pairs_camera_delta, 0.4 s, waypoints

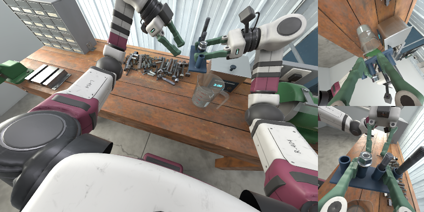R 142 -194 374, -91 2 41, 21 -84 50, 53. L 69 -216 388, 69 47 56, 36 -88 30, 30. Camera 505, 0 -51 -86

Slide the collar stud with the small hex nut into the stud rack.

R: position x=+0 y=+0 z=-3 rotation rx=+0.2 ry=+0.0 rz=+0.0 grip=-9 | L: position x=-25 y=-1 z=+106 rotation rx=+18.2 ry=+3.9 rz=+21.4 grip=-10
